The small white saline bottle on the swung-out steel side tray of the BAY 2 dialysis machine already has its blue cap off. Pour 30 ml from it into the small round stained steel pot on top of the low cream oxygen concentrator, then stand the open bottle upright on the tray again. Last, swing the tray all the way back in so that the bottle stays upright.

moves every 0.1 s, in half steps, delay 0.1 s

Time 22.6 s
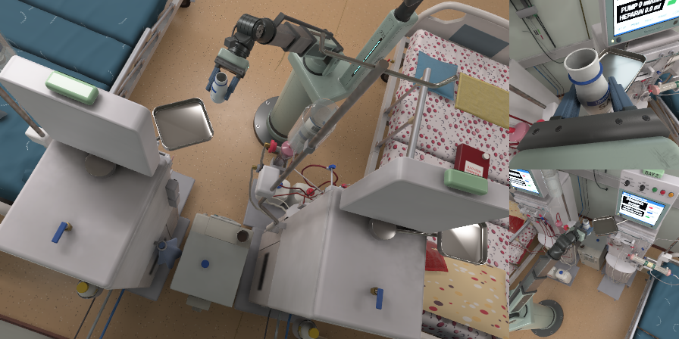C569 R516745389461540417410503544052e555740449

R414502417
R421504420
R430512428
R444522443
R464534466
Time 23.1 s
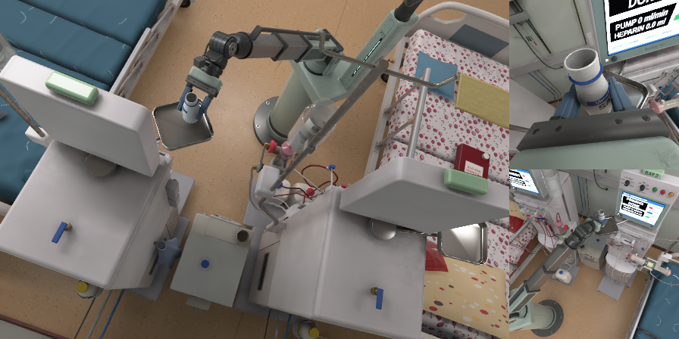C569 R494747367461540417410503544052e533738428

R485542487
R497538497
R500530500
R500516500
hold
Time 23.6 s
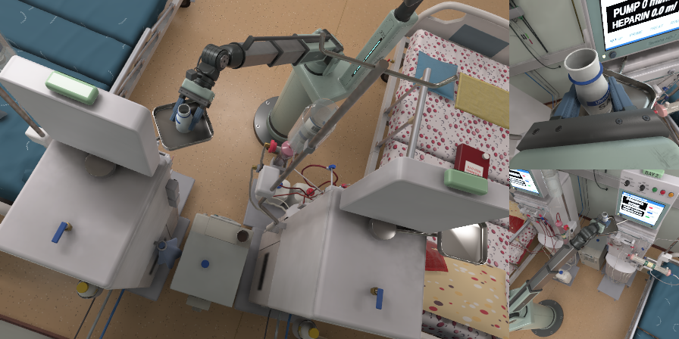C569 R492755366461540417410503544052e531745426

hold
hold
hold
R500500500500500500516
hold
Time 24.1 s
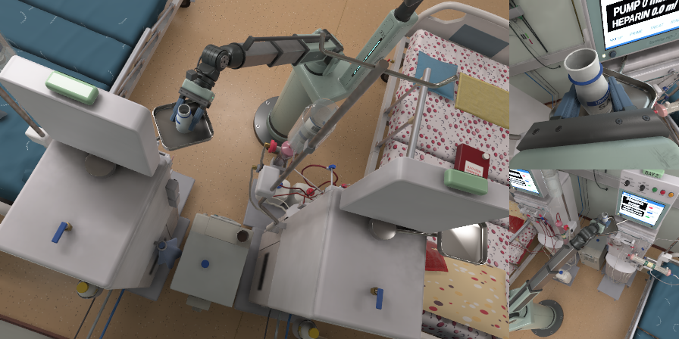C569 R492755366461540417410503544052e531746426

hold
hold
hold
hold
R500500503
